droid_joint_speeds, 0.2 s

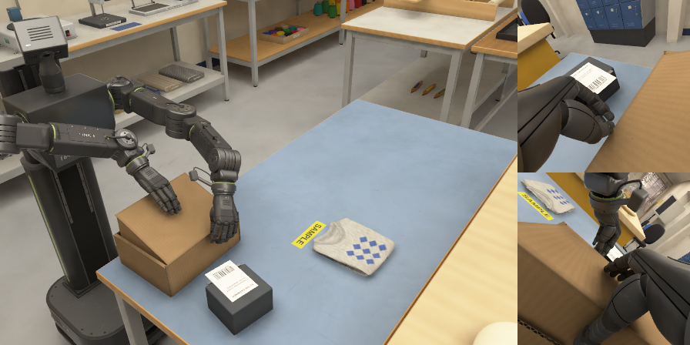R joints 120 18 -120 111 56 -65 105, 544 -8 141, 22 1 -98, 98 2 22, 81, tips 12 -15 102, 17 88 105, 3 90 106, -11 90 102, -24 88 86. L joints 86 5 -79 30 102 -57 -6, 706 7 100, -17 -30 -94, -87 49 0, 0, tips 13 -35 103, 18 -47 106, 3 -48 105, -11 -47 102, -23 -49 91. Torso joints 618. Base. Camera 1403 -579 882, -56 62 -55, 76 65 -4

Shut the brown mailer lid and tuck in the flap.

[0.04, 0.04, 0.04, 0.09, 0.07, -0.03, 0.01, 0.06, 0.000, 0.000, 0.000, 0.000, 0.000, 0.000, 0.000, 0.000, 0.000, 0.000, 0.000, 0.000, 0.000, 0.000, 0.000, 0.00, 0.03, -0.01, 0.06, -0.01, 0.01, 0.04, 0.56, 0.000, 0.000, 0.000, 0.000, 0.000, 0.000, 0.000, 0.000, 0.000, 0.000, 0.000, 0.000, 0.000, 0.000, 0.000, 0.000, 0.000, 0.000, 0.00]
